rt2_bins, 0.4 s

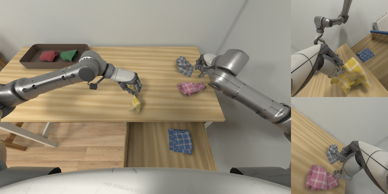R 611 -288 982, 17 0 -99, 99 0 17, 36, tips 14 25 134, 25 77 135, 7 77 135, -11 77 131. L 482 52 969, 0 -27 -96, 2 96 -27, 0, tips 17 -41 135, 26 -56 136, 7 -56 136, -11 -51 131. Base. Head 0 56. Camera 126 0 1458, 56 0 -83, 0 -100 0

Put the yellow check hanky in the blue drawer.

0 128 128 128 128 128 128 167 128 128 128 128 128 128 128 128 128 128 128 128 84 112 122 116 129 131 254 128 127 128 128 128 128 128 128 128 128 128 128 128 128 128 128 128
